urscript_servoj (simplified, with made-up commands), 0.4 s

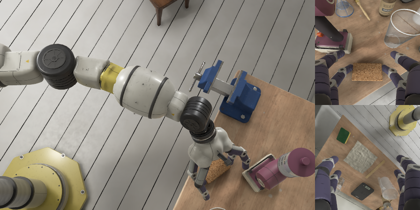R joints 16 124 -10 105 -56 89 97, 447 -753 272, 0 0 -100, 0 100 0, 202, tips 29 -117 235, 29 116 235, -29 116 235, -29 -116 235. L joints 88 -8 -85 33 -74 59 -126, 970 -224 45, 20 -58 -79, -94 -33 0, 162, tips 29 94 234, 29 -94 235, -29 -66 236, -29 66 236. Torso joints 577. Camera 712 -234 1251, 8 27 -96, 96 -28 0
right: servoj([0.2850, 2.1679, -0.1799, 1.8394, -0.9813, 1.5564, 1.6937])
right: rq_move(0)
right: set_thumb([0.029, -0.117, 0.235])
right: set_index([0.029, 0.116, 0.235])
right: set_middle([-0.029, 0.116, 0.235])
right: set_ring([-0.029, -0.116, 0.235])
left: servoj([1.5424, -0.1349, -1.4897, 0.5769, -1.2892, 1.0287, -2.1952])
left: rq_move(50)
left: set_thumb([0.029, 0.094, 0.234])
left: set_index([0.029, -0.094, 0.235])
left: set_middle([-0.029, -0.066, 0.236])
left: set_ring([-0.029, 0.066, 0.236])
set_torso([0.577])

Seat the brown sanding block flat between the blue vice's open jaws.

right: servoj([0.2861, 2.1679, -0.1805, 1.8399, -0.9813, 1.5565, 1.6937])
left: servoj([1.5514, -0.1332, -1.4874, 0.5797, -1.2878, 1.0359, -2.1905])
left: set_index([0.029, -0.094, 0.234])
left: set_middle([-0.029, -0.050, 0.235])
left: set_ring([-0.029, 0.050, 0.235])
